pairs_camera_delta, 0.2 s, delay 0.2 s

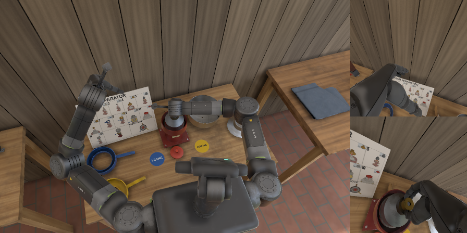R -8 -21 1240, -2 54 84, 9 -84 54, 25, tips 5 26 123, 25 64 124, 7 69 125, -10 40 62, -21 39 56. L -260 -128 914, 37 -1 93, 80 51 -31, 96, tips 15 12 123, 21 -106 124, 4 -106 125, -13 -107 122, -28 -104 102. Base. Camera 2040, 1 -54 -84

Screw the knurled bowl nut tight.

R: position x=+1 y=+0 z=+0 rotation rx=-0.1 ry=-0.4 rz=-0.6 grip=-15 thumb thumb_x=+19 thumb_y=+32 thumb_z=-12 index index_x=-3 index_y=-12 index_z=-4 middle middle_x=-2 middle_y=-18 middle_z=-7 ring ring_x=+0 ring_y=+0 ring_z=-4 little little_x=+0 little_y=+0 little_z=-3 | L: position x=+1 y=+0 z=-1 rotation rx=-0.1 ry=-0.1 rz=+0.0 | base forward=+0 left=+0 turn_left=-0.1
